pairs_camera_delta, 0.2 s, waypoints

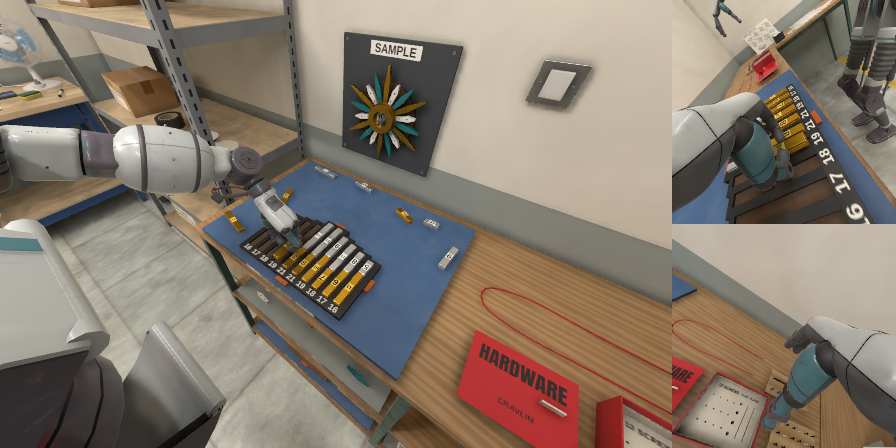R 606 206 216, 0 71 70, 63 -55 56, 119, tips 21 -14 152, 30 130 154, 6 130 155. L -140 66 743, 11 76 64, -80 -31 50, 5, tips 24 -40 134, 27 -74 136, 9 -55 79. Base. Head 39 44. Camera 618, 0 -71 -70

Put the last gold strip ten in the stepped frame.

R: position x=+0 y=+0 z=+0 | L: position x=+0 y=+4 z=+3 rotation rx=+0.0 ry=+0.4 rz=+0.4 grip=-5 thumb thumb_x=+0 thumb_y=-6 thumb_z=-3 index index_x=+1 index_y=+6 index_z=-3 middle middle_x=+0 middle_y=+0 middle_z=+0 | base forward=+0 left=+0 turn_left=+0.0
